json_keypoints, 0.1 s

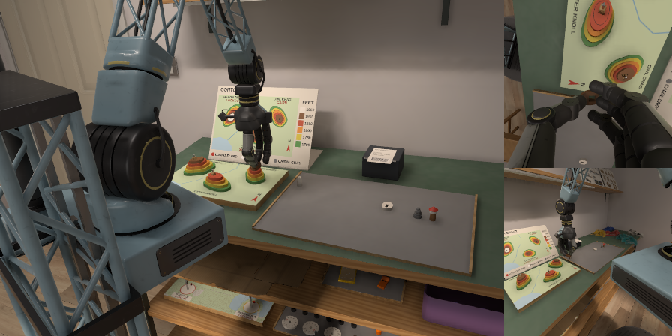R 571 234 144, 1 0 -100, 89 46 1, 16, tips 0 -15 175, 30 10 177, 0 25 179, -30 11 177. Base. Camera -219 -661 661, 59 69 -42, 73 -68 -9
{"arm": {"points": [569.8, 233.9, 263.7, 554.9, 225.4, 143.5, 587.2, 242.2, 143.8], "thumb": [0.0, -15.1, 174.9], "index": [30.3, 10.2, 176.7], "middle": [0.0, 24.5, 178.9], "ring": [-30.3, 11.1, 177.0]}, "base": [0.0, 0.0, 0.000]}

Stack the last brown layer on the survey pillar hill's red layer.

{"arm": {"points": [552.7, 279.1, 263.5, 545.6, 272.0, 143.4, 559.7, 288.6, 143.6], "thumb": [0.0, -9.9, 172.7], "index": [30.3, 10.3, 177.1], "middle": [0.0, 18.5, 177.1], "ring": [-30.3, 11.0, 177.0]}, "base": [0.2, 0.0, 0.000]}
